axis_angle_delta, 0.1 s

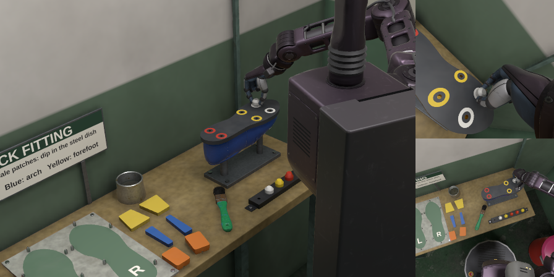R 585 -67 162, 0 -1 -100, 88 48 0, 9, tips 11 25 104, 13 55 105, 5 38 53, -8 36 47, -18 35 42. Base. Camera -838 569 959, 82 -28 -50, -35 -93 -5

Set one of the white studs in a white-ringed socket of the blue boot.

position: 0.1 0.1 -0.1; rotation: 0.01 -0.01 -1.00 26.0; gripper: 0.0; thumb: 0.2 1.1 -0.3; index: 0.2 -1.1 -0.3; middle: 0.0 0.0 0.0; ring: 0.0 0.0 0.0; little: 0.0 0.0 0.0
base: 0.0 0.0 0.0
